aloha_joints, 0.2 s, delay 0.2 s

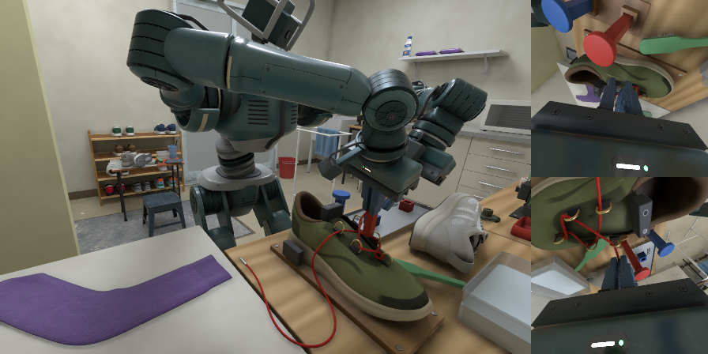R joints 104 26 -109 80 -48 70 136, 492 -47 944, -21 43 -88, -97 1 23, 5. L joints 93 18 -91 73 -61 78 145, 493 -17 949, -23 -43 -87, 97 0 -25, 16. Torso joints 337. Base. Camera 722 -453 1129, -77 55 -31, 57 82 5
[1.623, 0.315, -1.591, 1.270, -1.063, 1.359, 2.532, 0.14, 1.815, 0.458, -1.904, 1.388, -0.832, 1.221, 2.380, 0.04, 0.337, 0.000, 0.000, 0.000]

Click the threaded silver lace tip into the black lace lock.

[1.626, 0.328, -1.586, 1.273, -1.058, 1.369, 2.520, 0.14, 1.815, 0.457, -1.903, 1.385, -0.831, 1.225, 2.376, 0.00, 0.337, 0.000, 0.000, 0.000]
